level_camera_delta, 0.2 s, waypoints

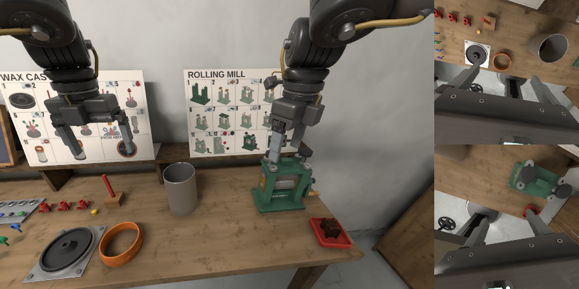R 159 205 318, 0 100 1, 78 -1 63, 80. L -268 205 322, 0 100 0, 100 0 10, 110. Base. Camera 498, 0 52 86, 100 0 0

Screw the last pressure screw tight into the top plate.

R497488467499472499500 L500500501 B500500500
